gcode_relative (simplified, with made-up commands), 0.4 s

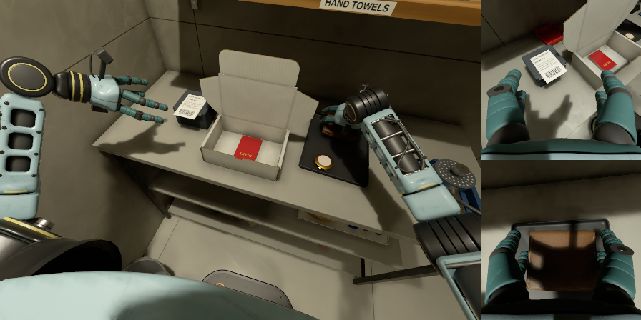R 694 -178 47, 64 -10 -76, -15 -99 0, 112, tips 19 -66 131, 19 66 131, -19 65 130, -19 -59 131. L 473 369 179, 65 -50 -57, -61 -79 0, 112, tips 19 66 131, 19 -66 131, -19 -66 131, -19 66 131. Base. Head 16 54. Camera 124 21 504, 56 16 -81, 27 -96 0

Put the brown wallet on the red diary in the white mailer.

T1 G91 G1 X-73.6 Y16.0 Z12.3 A-0.1 B0.2 C3.3 S111.7
